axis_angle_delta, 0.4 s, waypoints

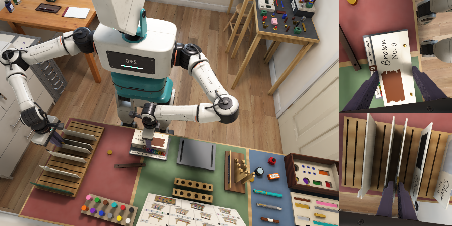R 434 -323 81, 0 0 -100, 100 -5 0, 10. L 324 114 77, 0 0 -100, -100 1 0, 79. Base. Camera 743 226 1032, -53 -4 -85, -16 99 5

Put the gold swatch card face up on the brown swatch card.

right position: 0.0 0.0 -0.5; rotation: -0.11 -0.98 -0.16 0.2; gripper: 0.0
left position: 0.0 0.0 -0.3; rotation: 0.25 -0.75 0.61 0.1; gripper: 6.9
base: 0.0 0.0 0.0
